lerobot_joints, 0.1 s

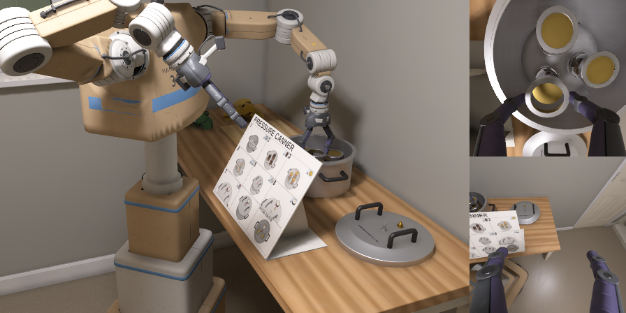R joints 18 106 23 142 -65 17 -142, 344 -339 466, 62 26 -74, 47 -88 8, 126, tips 0 -74 146, 0 74 147. L joints 92 28 -115 81 -66 4 8, 435 273 142, 1 1 -100, 72 69 1, 65, tips 0 41 146, 0 -41 146. Torso joints 657. Base. Camera 646 -1271 801, -28 87 -40, 95 31 1
{"right_j1.pos": 17.9, "right_j2.pos": 106.4, "right_j3.pos": 23.3, "right_j4.pos": 142.0, "right_j5.pos": -64.7, "right_j6.pos": 17.0, "right_j7.pos": -142.4, "right_grip.pos": 100, "right_thumb_x.pos": 0.0, "right_thumb_y.pos": -74.4, "right_thumb_z.pos": 146.1, "right_index_x.pos": 0.0, "right_index_y.pos": 73.7, "right_index_z.pos": 146.7, "left_j1.pos": 91.7, "left_j2.pos": 27.8, "left_j3.pos": -115.0, "left_j4.pos": 81.0, "left_j5.pos": -66.4, "left_j6.pos": 4.3, "left_j7.pos": 7.5, "left_grip.pos": 51, "left_thumb_x.pos": 0.0, "left_thumb_y.pos": 40.5, "left_thumb_z.pos": 146.0, "left_index_x.pos": 0.0, "left_index_y.pos": -41.0, "left_index_z.pos": 146.4, "t1.pos": 657.4, "forward.pos": 0.0, "left.pos": 0.0, "turn_left.pos": 0.0}

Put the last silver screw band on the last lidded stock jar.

{"right_j1.pos": 18.0, "right_j2.pos": 106.4, "right_j3.pos": 23.3, "right_j4.pos": 142.0, "right_j5.pos": -64.7, "right_j6.pos": 17.0, "right_j7.pos": -142.4, "right_grip.pos": 100, "right_thumb_x.pos": 0.0, "right_thumb_y.pos": -74.4, "right_thumb_z.pos": 146.1, "right_index_x.pos": 0.0, "right_index_y.pos": 73.6, "right_index_z.pos": 146.8, "left_j1.pos": 88.7, "left_j2.pos": 26.8, "left_j3.pos": -115.7, "left_j4.pos": 78.1, "left_j5.pos": -64.0, "left_j6.pos": 3.2, "left_j7.pos": 6.0, "left_grip.pos": 40, "left_thumb_x.pos": 0.0, "left_thumb_y.pos": 28.6, "left_thumb_z.pos": 144.8, "left_index_x.pos": 0.0, "left_index_y.pos": -22.2, "left_index_z.pos": 143.5, "t1.pos": 657.5, "forward.pos": 0.0, "left.pos": 0.0, "turn_left.pos": 0.0}
